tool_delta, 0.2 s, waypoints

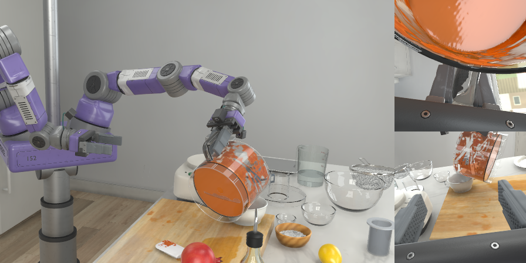R -238 442 1555, 99 5 -15, -15 0 -99, 94. L 61 402 1411, -37 62 -70, 72 -28 -63, 19. Camera 696, 1 24 97, 100 -4 0

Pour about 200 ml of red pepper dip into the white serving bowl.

R500500499 L498500498499501501481
